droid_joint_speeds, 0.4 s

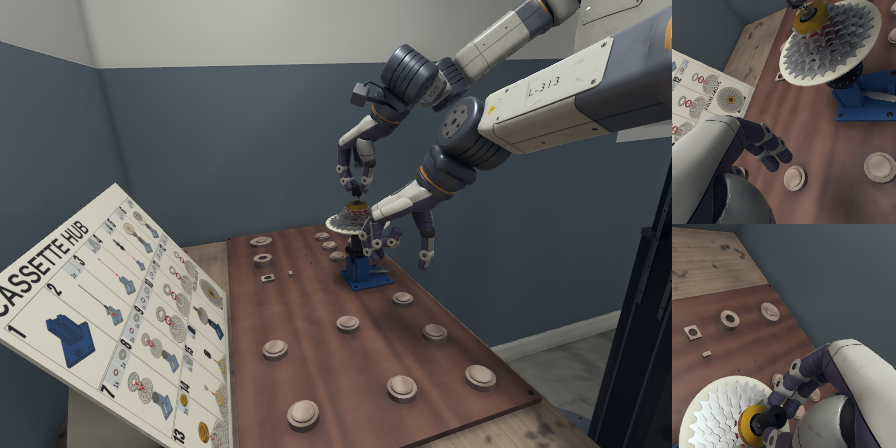R joints 54 5 -77 86 17 -108 105, 539 15 1044, 1 -1 -100, 79 -61 1, 14, tips 14 31 125, 23 62 125, 6 60 125, -10 41 59, -22 40 54. L joints 44 55 -84 112 22 -45 54, 462 178 963, 0 0 -100, -91 42 0, 61, tips 15 -8 124, 24 -85 125, 6 -85 125, -10 -40 66, -21 -39 60. Torso joints 922. Base. Camera 488 693 1210, 13 -93 -34, -99 -13 -5

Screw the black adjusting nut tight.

[0.04, 0.22, -0.10, 0.26, 0.04, 0.36, -0.41, 0.75, -0.001, -0.012, 0.001, 0.000, 0.011, 0.001, 0.000, 0.015, 0.000, 0.000, 0.000, 0.005, 0.000, 0.000, 0.000, 0.00, 0.00, 0.00, 0.00, 0.00, -0.01, 0.00, 0.36, 0.000, 0.000, 0.000, 0.000, 0.000, 0.000, 0.000, 0.000, 0.000, 0.000, 0.000, 0.000, 0.000, 0.000, 0.000, 0.000, 0.000, 0.000, 0.000]
